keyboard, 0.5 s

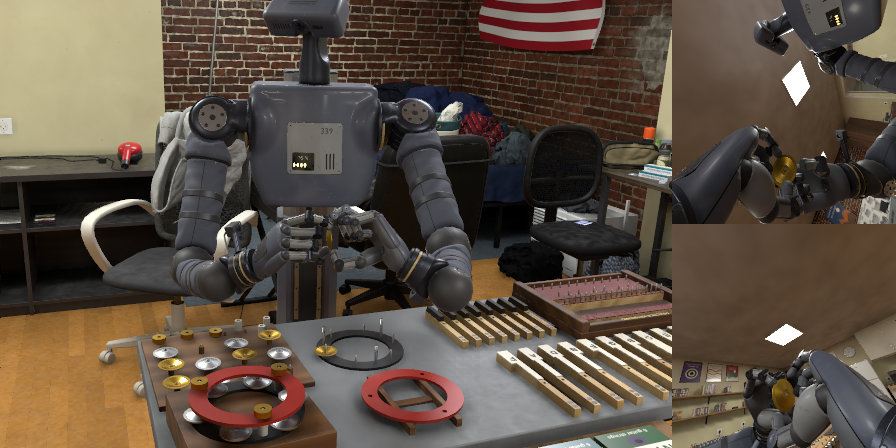R 4 335 1106, 100 0 9, 6 -81 -59, 34, tips 15 13 109, 15 80 110, 6 43 72, -10 41 61, -22 40 55. L -7 336 1104, -99 4 -17, 13 81 -58, 22, tips 16 -21 106, 17 -72 108, 6 -45 65, -10 -42 58, -21 -41 53. Base. Camera 584, 1 27 96, 100 -3 0

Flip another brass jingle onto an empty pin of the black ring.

R> a29 s2 k2 j3 middle 0 0 1 ring 0 0 3 little 0 0 2 L> d30 r1 w4 i2 e1 l2 x15
